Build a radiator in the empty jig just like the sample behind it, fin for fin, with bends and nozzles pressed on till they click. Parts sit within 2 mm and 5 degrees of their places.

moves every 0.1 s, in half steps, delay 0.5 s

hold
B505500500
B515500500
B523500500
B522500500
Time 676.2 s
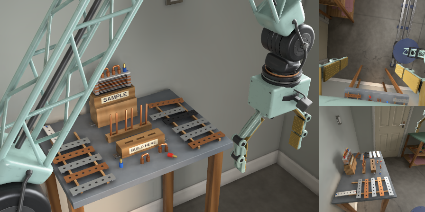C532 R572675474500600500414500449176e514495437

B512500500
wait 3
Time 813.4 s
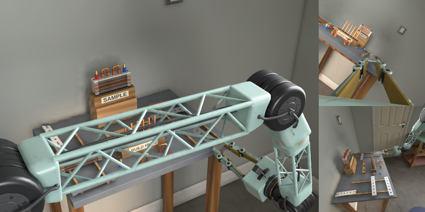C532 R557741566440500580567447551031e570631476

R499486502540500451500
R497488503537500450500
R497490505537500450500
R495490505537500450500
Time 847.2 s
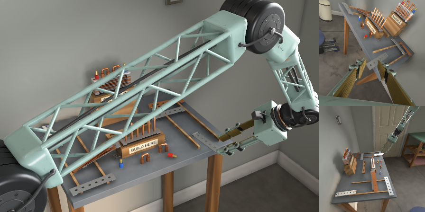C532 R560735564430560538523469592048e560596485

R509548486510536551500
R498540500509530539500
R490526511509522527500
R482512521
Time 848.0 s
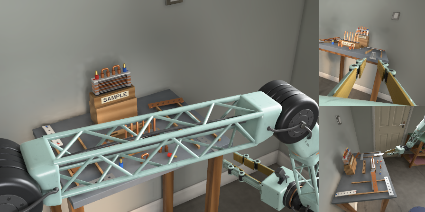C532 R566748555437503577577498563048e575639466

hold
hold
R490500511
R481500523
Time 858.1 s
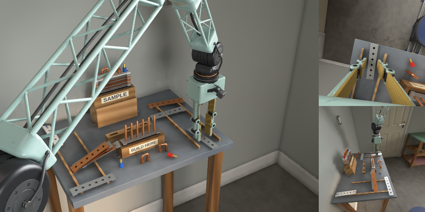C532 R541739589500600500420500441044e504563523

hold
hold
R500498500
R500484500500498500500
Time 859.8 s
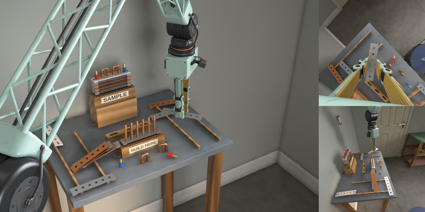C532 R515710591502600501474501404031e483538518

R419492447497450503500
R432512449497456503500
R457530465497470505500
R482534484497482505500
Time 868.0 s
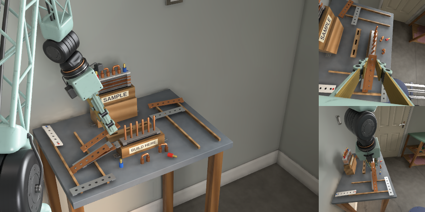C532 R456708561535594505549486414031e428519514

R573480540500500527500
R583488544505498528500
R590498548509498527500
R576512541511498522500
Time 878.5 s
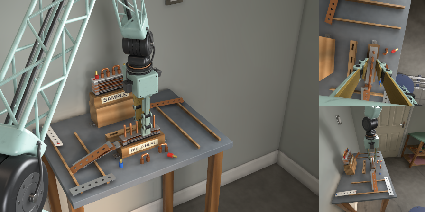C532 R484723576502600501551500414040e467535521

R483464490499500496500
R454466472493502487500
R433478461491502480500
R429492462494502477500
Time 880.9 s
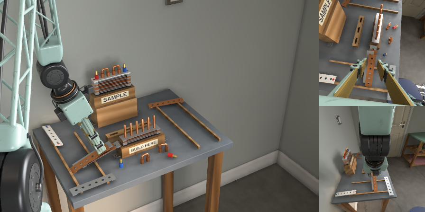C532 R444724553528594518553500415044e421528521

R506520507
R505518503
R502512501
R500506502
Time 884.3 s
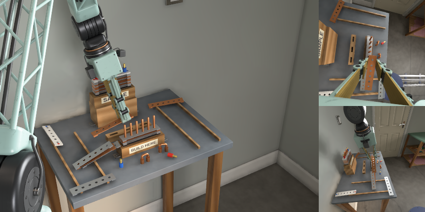C532 R471700569523597493545483412031e446518512

R518536508508498506500
R504524501
R500514498
hold
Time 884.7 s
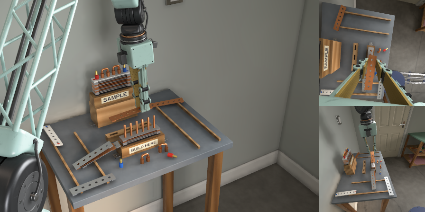C532 R487698579504600496549494413031e466523512

hold
hold
R498510500500500498500
R498520500
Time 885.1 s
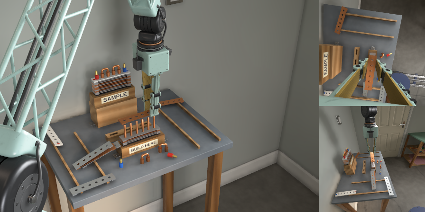C532 R492705581500600500550500414031e470526514

R498530500500500498500
R500534500
R502544500500500498500
R502550500
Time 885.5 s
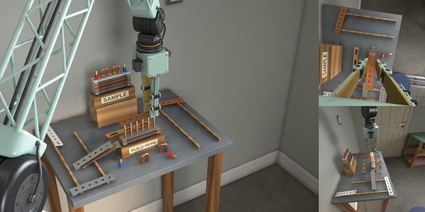C532 R491705581500600500551500414031e469526514

R500546500
R500530500
R500514498
hold
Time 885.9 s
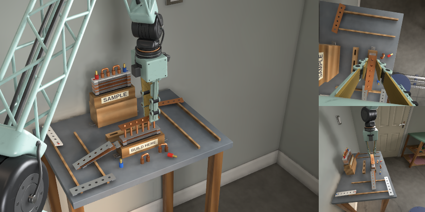C532 R491712581501600499550499414031e470532518

hold
hold
R500500500500500500513
hold
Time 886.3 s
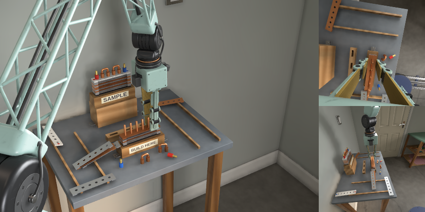C532 R491721581502600499551498414031e471537522

hold
hold
hold
hold
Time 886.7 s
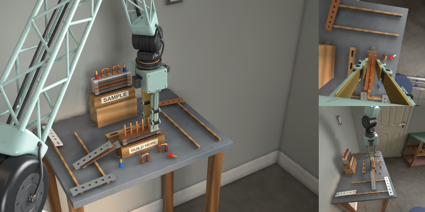C532 R491721581502600499550499414031e471536521

R500498500
R500484500
R500466502
R500438508500504500500
R502420518500506500500
R506418542500508498500
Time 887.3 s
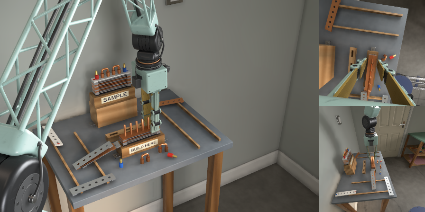C532 R491721581502600500550499414045e471536521

R512436567500508498500
R515470589500510500500
R518498599502510500500
R519522603503510497500
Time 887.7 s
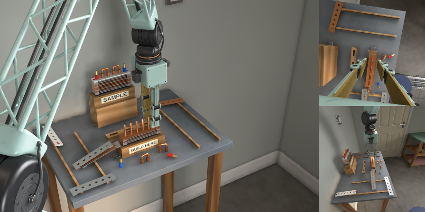C532 R491711582502600500549499413045e469529516

R518534601503510497500
R518544599505510497500
R519550596505510497500
R518554592507510496500
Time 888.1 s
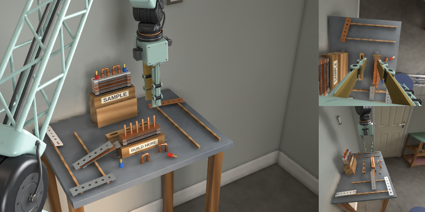C532 R494700597502600500543499410045e468533519

R518556592507510496500
R518560590507510496500
R517564588508510498500
R515568581508510498500
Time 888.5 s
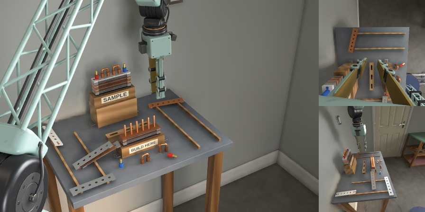C532 R498707618504600499536498407045e470552531

R515566572507508496500
R510558551507504496500
R505544528507502496500
R503526512
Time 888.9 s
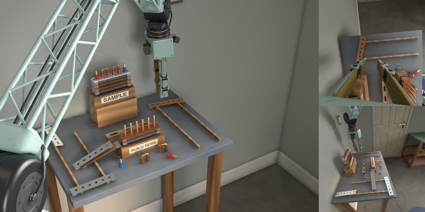C532 R502718638505600499528498404045e471576542

R501516506506500499500
hold
hold
hold
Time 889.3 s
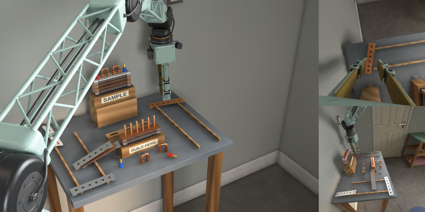C532 R504730650506600500523499403045e472596547

hold
R500510500
R500520502
R500526502500500502500
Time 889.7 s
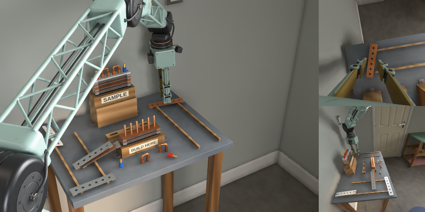C532 R505733651506600503523501403045e472596547

R500520500
R502512500
hold
R502504501
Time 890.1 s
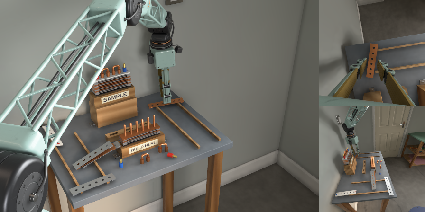C532 R504734651506600503523501403045e472597547

hold
R500502500500500500478
hold
hold
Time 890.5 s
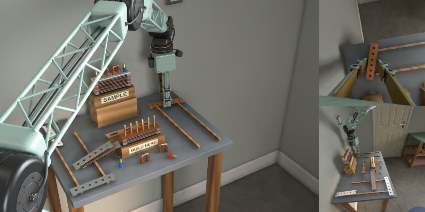C532 R505738651506600503523502403045e472600548

hold
hold
hold
R500490500
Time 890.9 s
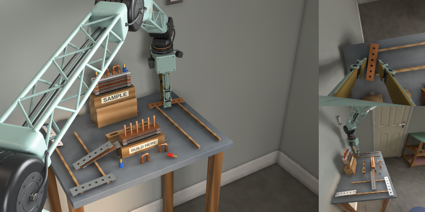C532 R505738651506600503523502403045e472600548

R500476500
R498452492500498500500
R493426479498496500500
R486414458499492502500
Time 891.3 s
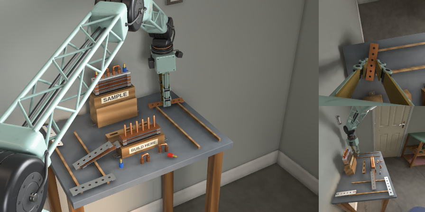C532 R505738651506600503523502403031e472600548

R481420437497492503500
R477436421495492503500
R473446414493490504500
R472454410493490504500
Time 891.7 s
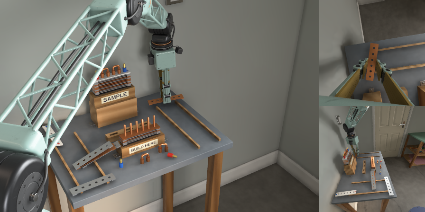C532 R504729650506600504525502403031e472589546

R471460406493490504500
R471466404493490504500
R470472402491490504500
R470474402491490504500
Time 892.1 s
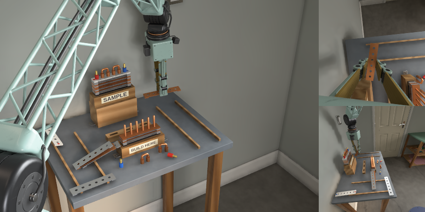C532 R499715634505600505531504405031e470562537

R470478402493490504500
R470480400493490504500
R470484400493490504500
R470490402493490504500
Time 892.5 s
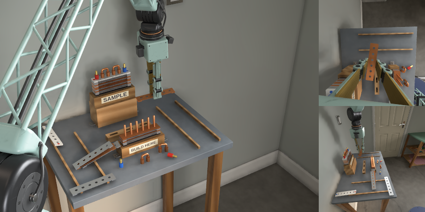C532 R493707613503600505539503408031e467542526

R471496404493492504500
R477506421492494502500
R486516450492496502500
R492520477494498501500
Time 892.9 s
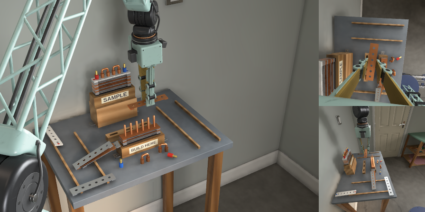C532 R486703592502600504546502411031e465528517

R498516490
R500508498
hold
hold
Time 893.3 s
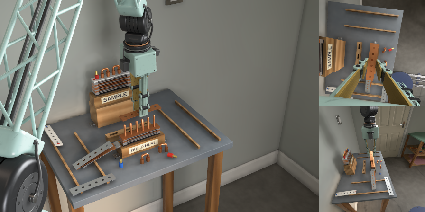C532 R481704576501600502550501414031e463521511

hold
R500510500
R500520500498500500500
R500528500
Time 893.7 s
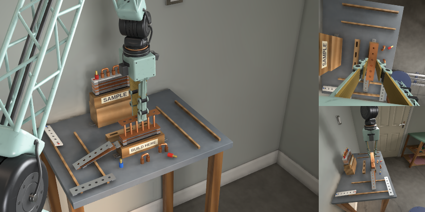C532 R481706575500600500550500414031e463523513

R500530500
R500538500
R500548500
R500542500
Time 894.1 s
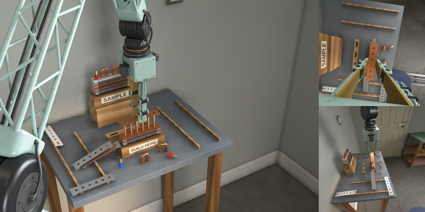C532 R481708575500600499550499414031e464524514

R500526500
R500512500
hold
hold
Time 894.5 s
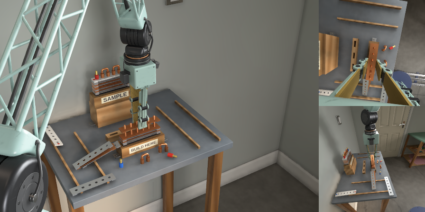C532 R481717575500600499550499414031e465530518

R500500500500500498513
hold
hold
hold
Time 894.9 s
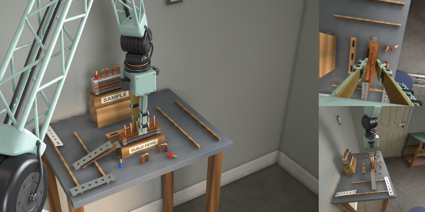C532 R481720575500600499550499414031e466533520

R500498500
R500486500
R495472497
R476470487498500492500
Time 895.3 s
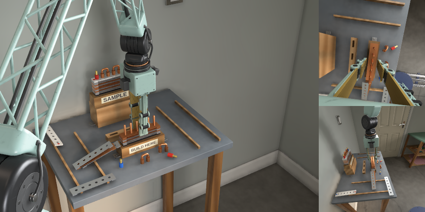C532 R481720575500600499550499414044e465533520

R455478474494502485500
R437490470495504479500
R437498468496502476500
R437504468498500476500
R444508472504500481500
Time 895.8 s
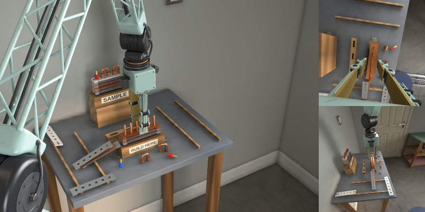C532 R480716574501600499550499414044e462529518

R451508477506498484500
R456508480507498486500
R456510482509498487500
R461512483509498494500
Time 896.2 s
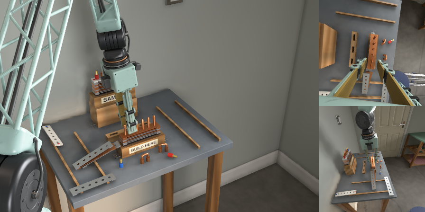C532 R468715568516599497548490413044e445525518

R468514485508496500500
R470514487509496502500
R468514485511496502500
R471516489509496502500
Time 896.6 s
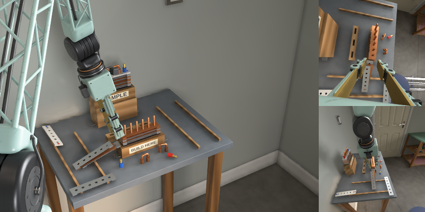C532 R457716563527596503548489413044e432524519

R477522491507498504500
R488526495503498505500
R498520499
R502510500500500502500
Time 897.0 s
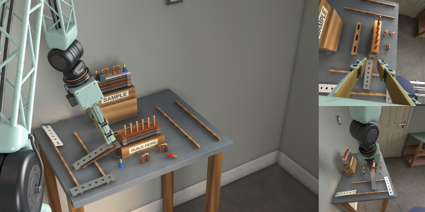C532 R450719560528595511550495414044e426525519

R502504500
hold
R500500502
hold
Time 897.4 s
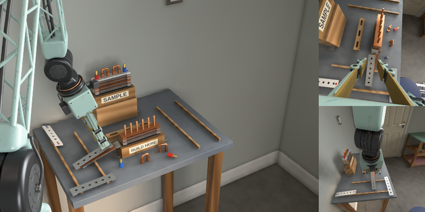C532 R446724558526595515552500415044e425528522

hold
R500508502
R503516503
R505520505498498500500
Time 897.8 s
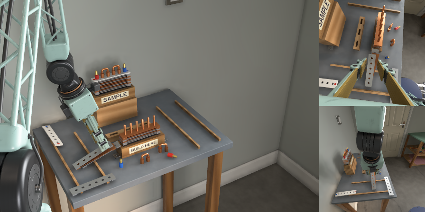C532 R446725558526595516552500414044e425528522

R505518505
R503512503500500500500
R500506500
R500502500
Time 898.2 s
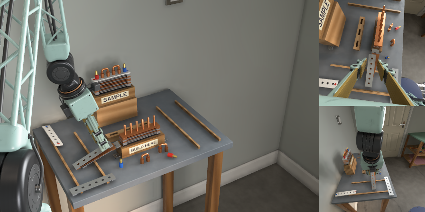C532 R446726558526595516552500414044e425530523

hold
hold
R500498500500500500478
hold
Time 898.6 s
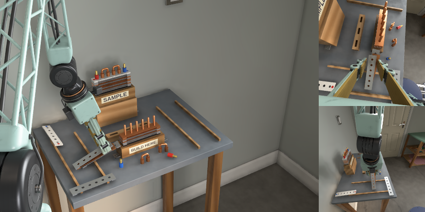C532 R447729559526596515552499415044e426532525

hold
hold
R500498500
R500484500
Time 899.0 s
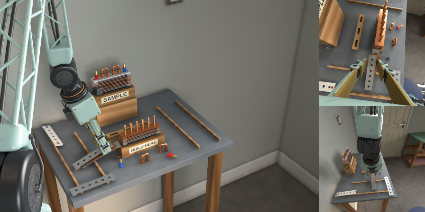C532 R447729559526595515552499415044e426533525

R500466500500500498500
R504454501497502495500
R511454503494504493500
R514452505494506491500
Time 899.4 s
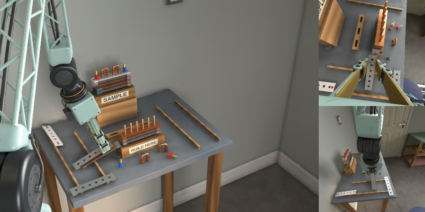C532 R447729559526596515552499415031e426532525

R515454504494506491500
R523456511490506494500
R532464515487506499500
R535466516488506503500
